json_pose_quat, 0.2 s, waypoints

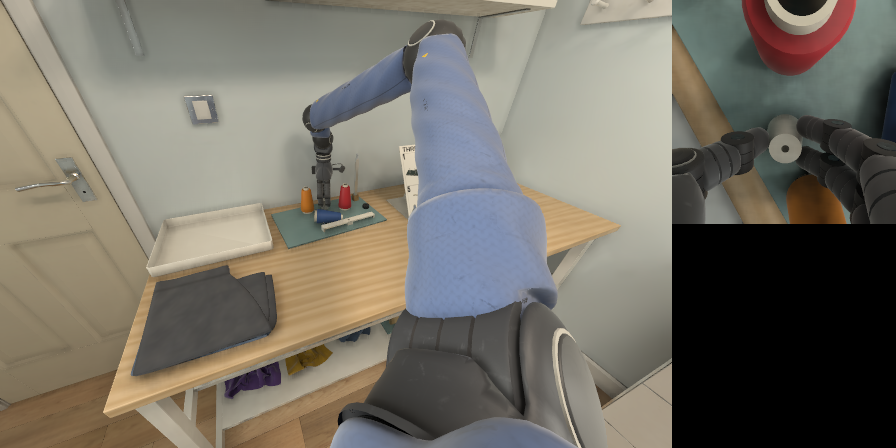R 731 -785 824, 0 -1 -100, -59 81 0, 23, tips 0 -24 177, 15 20 179, -15 21 178. Base. Head -52 33. Camera 110 -78 1325, 52 -65 -55, -78 -62 0
{"arm": {"position": [0.731, -0.785, 0.824], "rotation": [0.003, 0.310, -0.951, 0.002], "gripper": 0.023, "thumb": [0.000, -0.024, 0.177], "index": [0.015, 0.020, 0.179], "middle": [-0.015, 0.021, 0.178]}, "base": [0.000, 0.000, 0.000], "head": [-0.901, 0.580]}

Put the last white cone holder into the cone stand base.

{"arm": {"position": [0.729, -0.785, 0.830], "gripper": 0.008, "thumb": [0.000, -0.020, 0.175], "index": [0.015, 0.016, 0.177], "middle": [-0.015, 0.018, 0.178]}, "head": [-0.898, 0.580]}
